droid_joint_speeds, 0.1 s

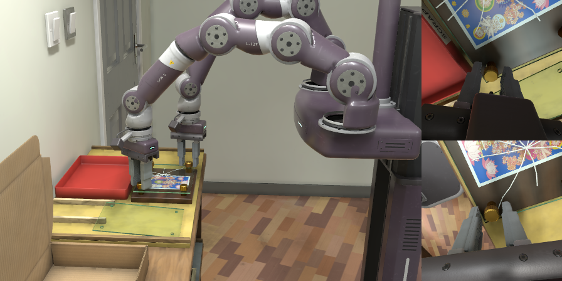R joints -16 33 43 77 0 28 117, 448 -79 62, -1 0 -100, 98 -19 -1, 31. L joints -12 61 14 62 0 44 -117, 562 84 61, -1 0 -100, -77 63 1, 31. Torso joints 749. Base. Camera 338 1366 613, 3 -95 -32, -100 -4 1

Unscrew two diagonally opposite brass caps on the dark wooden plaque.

[0.00, -0.01, 0.01, 0.01, -0.01, -0.02, 0.07, 0.67, 0.01, 0.00, 0.00, 0.00, 0.02, 0.01, -0.06, 0.67, 0.000, 0.000, 0.000, 0.00]
